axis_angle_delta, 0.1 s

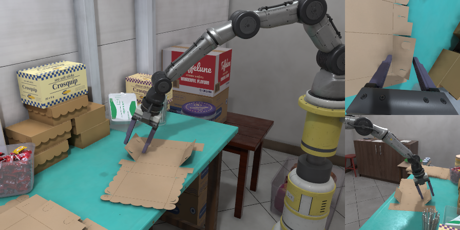R 612 -133 30, 33 -18 -93, 82 -42 38, 56. Camera 732 790 510, -24 -90 -37, -97 25 1

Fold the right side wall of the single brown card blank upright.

position: 0.2 0.0 -0.5; rotation: 0.46 0.89 0.00 9.1; gripper: 5.0
